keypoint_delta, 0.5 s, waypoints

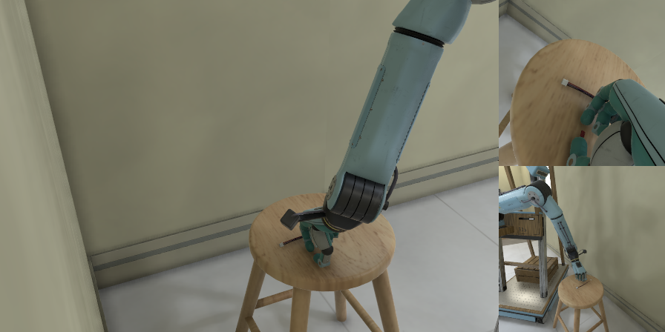R 95 710 845, 0 100 0, -32 0 95, 8, tips 17 30 106, 18 63 107, 6 43 75, -10 40 66, -21 39 60. Camera 1154, -2 51 86, 100 4 0

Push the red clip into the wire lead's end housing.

R500501500498500507503500492t500505500i500493501m500500500r500500500l500500500
